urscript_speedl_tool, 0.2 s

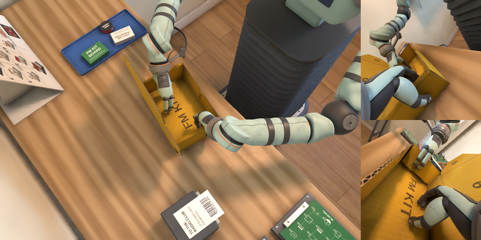R -56 961 476, -4 99 -11, 17 -10 -98, 34, tips 13 16 105, 18 63 105, 3 63 105. L 62 940 371, -9 99 -5, 53 0 -85, 25, tips 13 -21 104, 18 -58 104, 3 -60 105. Base. Camera 979, -1 92 40, 100 1 0

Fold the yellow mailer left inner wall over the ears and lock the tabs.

speedl(in_tool([0.000, -0.002, -0.001, 0.00, 0.00, 0.00]), a=5) # right
rq_move(142) # right
set_thumb([0.000, 0.000, 0.000]) # right
set_index([0.000, 0.000, 0.000]) # right
set_middle([0.000, 0.000, 0.000]) # right
speedl(in_tool([0.000, 0.016, 0.020, 0.00, -0.08, 0.00]), a=5) # left
rq_move(234) # left
set_thumb([0.000, -0.014, -0.002]) # left
set_index([0.000, 0.013, -0.002]) # left
set_middle([0.000, 0.011, -0.002]) # left
set_base([0.000, 0.000, 0.00])
